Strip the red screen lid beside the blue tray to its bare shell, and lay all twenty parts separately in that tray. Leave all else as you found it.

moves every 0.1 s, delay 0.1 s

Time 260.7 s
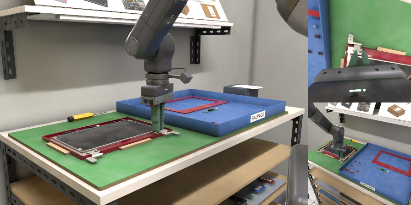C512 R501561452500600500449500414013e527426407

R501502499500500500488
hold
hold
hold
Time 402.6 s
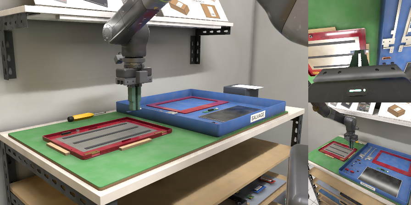C512 R488551481500600500571500570008e527434418

R547498524
R547501525
R546504525
R545506525
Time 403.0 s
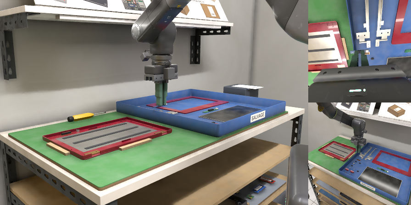C512 R509550492500600500571500570008e537434426

R545509526
R543511526
R538514523
R531515518
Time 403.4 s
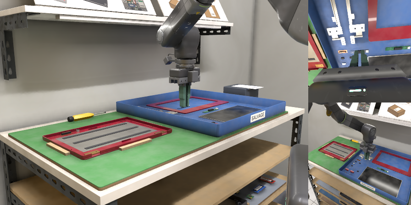C512 R529555504500600500571500570008e546438435

R518514510
R507512503
R501508500
R500503499500500500510
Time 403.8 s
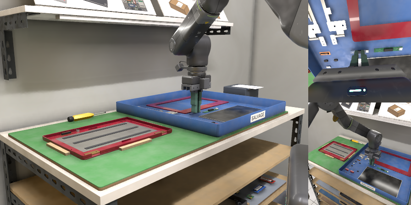C512 R535562508500600500571500570008e547442439

hold
hold
hold
hold
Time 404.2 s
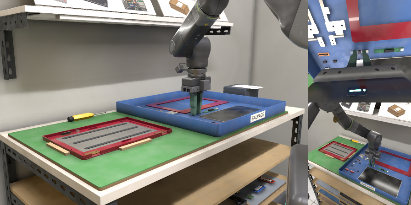C512 R535562508500600500571500570018e547442439

hold
hold
hold
R500499498
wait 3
R500494499
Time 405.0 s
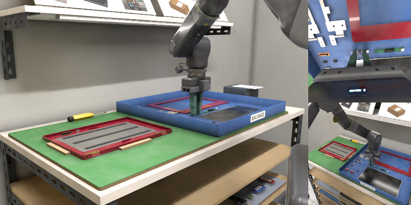C512 R535562508500600500571500570018e547442439

R497488497
R487485490
R476485483
R466484477
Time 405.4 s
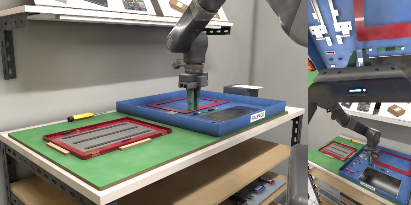C512 R529557504500600500571500570018e545438434

R460486473
R457488472
R456491472
R455493472
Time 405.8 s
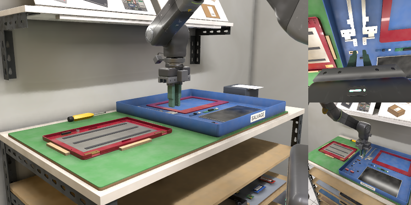C512 R510552492500600500571500570018e536434425

R455496472
R454499472
R454501473
R454503474
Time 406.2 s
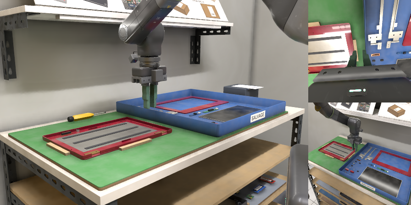C512 R489551480500600500571500570018e526435418

R454504474
R454505475
R454506476
R453507476
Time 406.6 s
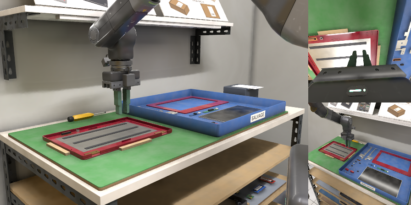C512 R468554470500600500571500570018e515440412

R454508476
R457508478
R461508481
R469507485
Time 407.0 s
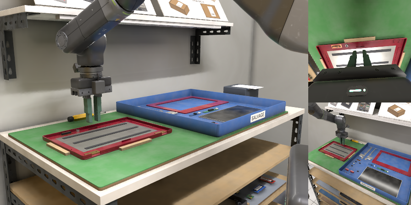C512 R449558461500600500571500570018e504448407

R478505489
R489502494
hold
hold
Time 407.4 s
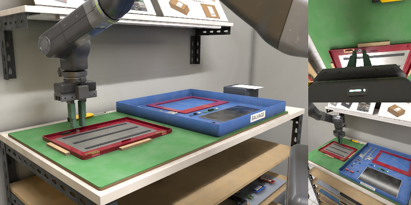C512 R442560458500600500571500570018e501451405

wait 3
R501499500
hold
R501499500
hold
hold
R501505500
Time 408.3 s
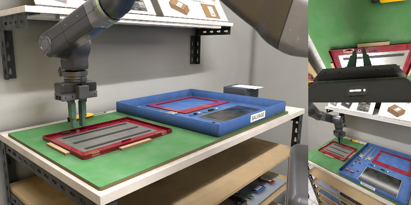C512 R443559458500600500571500570018e501451405

R501510499
R500508499
R500503499
hold
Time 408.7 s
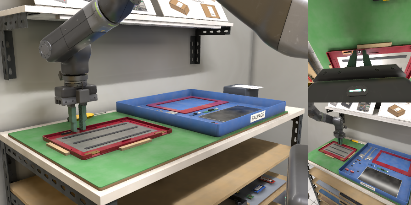C512 R442563458500600500571500570018e500453406

R501499499500500500482
hold
R501499500
hold
hold
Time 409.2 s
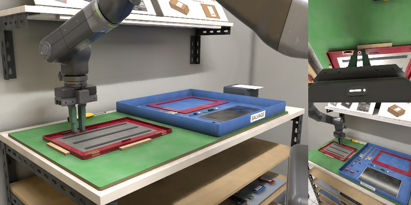C512 R443563458500600500571500570008e500453406

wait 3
R500499501
R499499502
R499498502
R499496502
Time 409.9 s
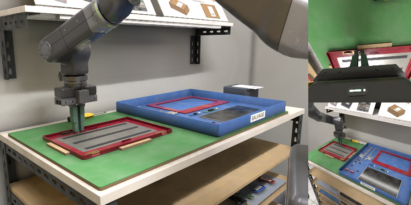C512 R443563458501600499571500570007e500454406

R499494501
R500493500
R501493499
R502493498
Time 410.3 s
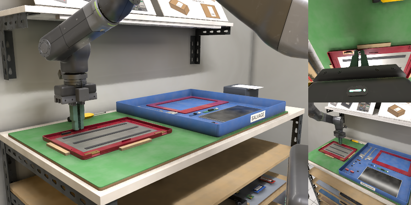C512 R442561458500600500571500570007e501452406

R502495498
hold
hold
R510497501
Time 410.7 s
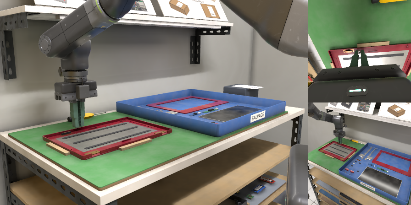C512 R443559458500600500571500570007e501451405

R520494504
R531491507
R540489509
R547488511
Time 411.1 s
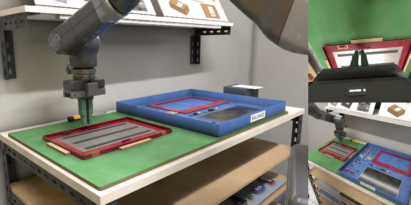C512 R453557460500600500571500570007e508443407

R550488512
R551489512
R551489511
R551490511
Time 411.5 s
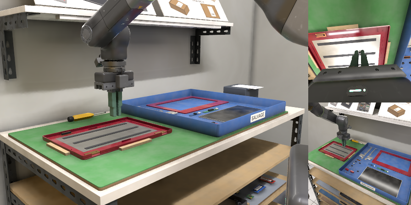C512 R475552466500600500571501570007e521433410

R552492511
R552494512
R552495512
R551499512
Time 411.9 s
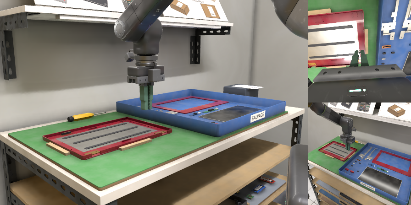C512 R498549471500600500571501570007e533426413

R551504511
R550510511
R548515510
R541520509
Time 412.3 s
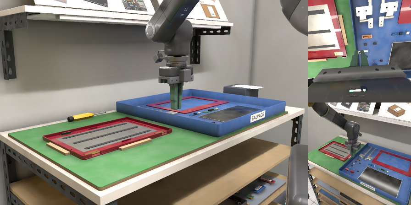C512 R520552476500600499571501570007e542425419

R532521507
R519519503
R507514500
R502508499
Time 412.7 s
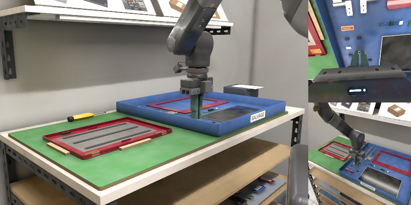C512 R532561479500600500571500570007e544429425

R500503499501500500510
R500500499
R500500499500500500500
hold
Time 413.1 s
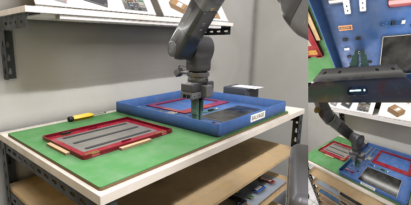C512 R532562479500600500571500570007e544429425

hold
hold
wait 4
R500499498
hold
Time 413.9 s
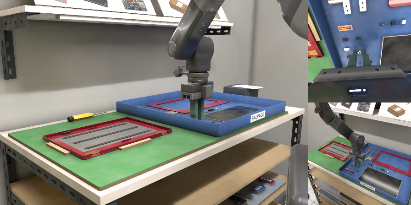C512 R532563479500600500571500570017e544430425

hold
hold
R500493499
R497487498
R488481495
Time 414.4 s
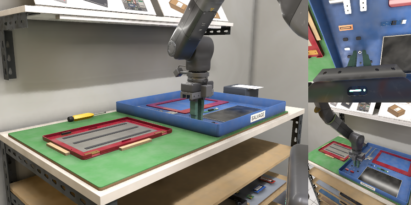C512 R532561479500600500571500570017e544428423

R477478492
R466477489501500501500
R460480487
R455485486501500501500
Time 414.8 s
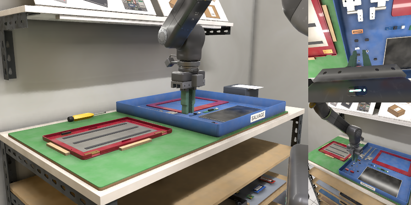C512 R520552476499600501571500570017e540424415

R451491485501500502506
R449496484
R450500483501500501515
R450502484
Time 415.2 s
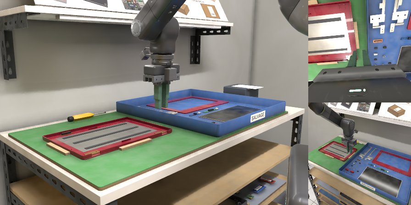C512 R498549469498600502571500570018e530426410

R450503484501500502509
R450506484501500502500
R450507484501500502500
R451509484501499502500
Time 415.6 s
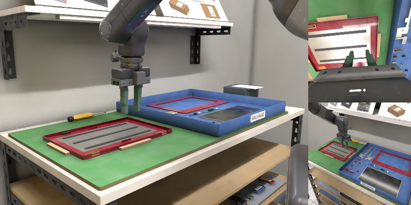C512 R475551463496600504571500570036e519432406

R451509485
R451509485502500501500
R453509485
R457509486501500502500
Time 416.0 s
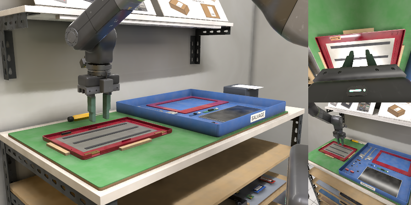C512 R453556456495600506571499570036e507441402

R462508488501500502500
R471506491501500502500
R480504494
R491502497
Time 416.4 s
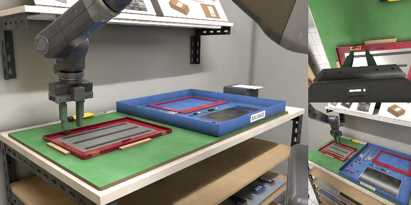C512 R437559452493600507571500570036e500448399

hold
hold
hold
hold
hold
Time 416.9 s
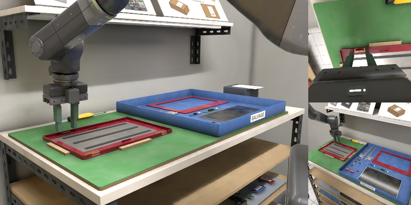C512 R436560451493600507571500570036e500448399

R501499500
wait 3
R501504500
R501509500
R500507500
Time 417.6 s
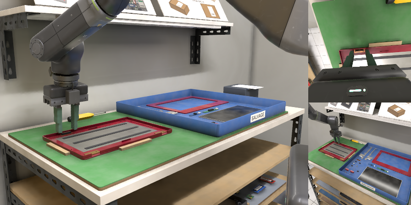C512 R436562452493600507571500570036e499450400

R500503499
hold
hold
R501499500500500500464
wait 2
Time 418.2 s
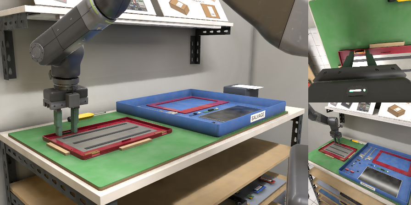C512 R436563452493600507571500570036e499450400

hold
hold
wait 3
R500499501
R499499501
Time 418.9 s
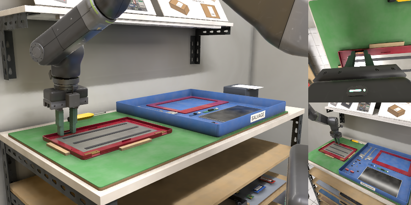C512 R436563452493600507571500570027e499450400

R499498502
R499496501
R500494500
R500493500
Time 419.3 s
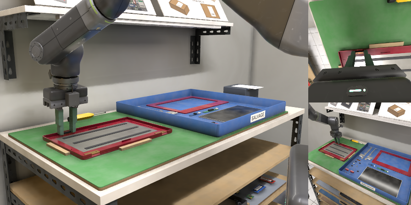C512 R436562452493600507571500570027e499450400

R501493499
R502494498
hold
R501497499
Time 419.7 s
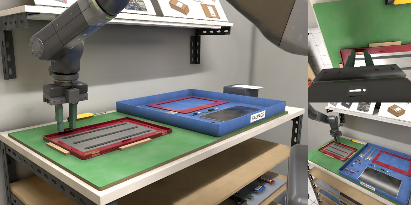C512 R436559452493600507571500570027e500449399

hold
hold
R508498503
R517495506
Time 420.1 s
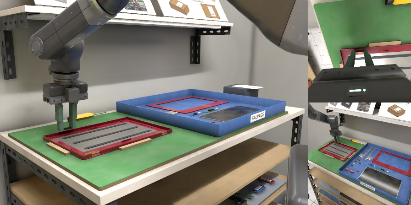C512 R437559452493600507571500570027e500448400

R526492510
R533491514
R539490518
R544490519
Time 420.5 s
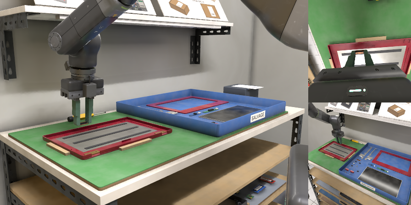C512 R451555458493599507571500570027e508440403

R547490520
R547490522
R547491523
R547491523
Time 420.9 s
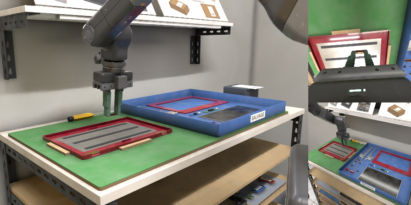C512 R472551468492599507571500570027e519433408

R548493523
R548494524
R547496525
R546498525
